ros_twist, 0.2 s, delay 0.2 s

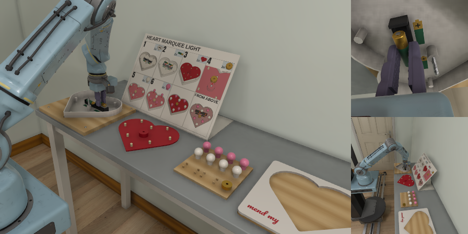R 545 216 836, 0 0 -100, -100 1 0, 12. Base. Camera -73 -570 1303, 73 50 -47, 60 -80 6

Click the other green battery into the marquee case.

twist: {linear: {x: 0.000, y: 0.000, z: -0.040}, angular: {x: 0.00, y: 0.00, z: 0.00}}
gripper: {position: 0.000}
cmd_vel: {linear: {x: 0.000, y: 0.000}, angular: {z: 0.00}}
